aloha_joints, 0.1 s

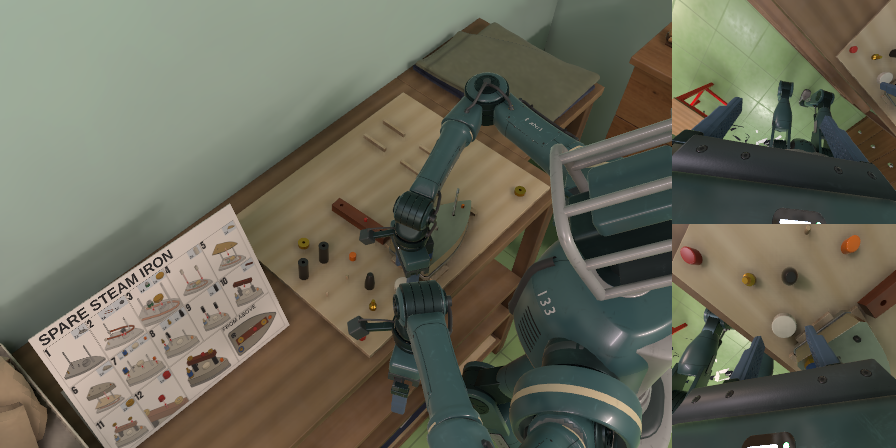R joints 89 41 -98 120 -95 83 47, 370 -129 67, 0 -1 -100, 54 -84 0, 58. L joints -27 132 53 130 -50 80 -115, 300 187 265, 0 0 -100, 0 -100 0, 110. Torso joints 349. Base. Camera 245 739 1361, 18 -58 -79, -95 -31 0
[-0.464, 2.302, 0.934, 2.271, -0.877, 1.391, -2.010, 1.00, 1.552, 0.712, -1.719, 2.095, -1.660, 1.446, 0.825, 0.52, 0.349, 0.000, 0.000, 0.000]

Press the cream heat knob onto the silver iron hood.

[-0.464, 2.302, 0.934, 2.270, -0.876, 1.391, -2.010, 1.00, 1.532, 0.709, -1.730, 2.087, -1.688, 1.430, 0.813, 0.52, 0.349, 0.000, 0.000, 0.000]
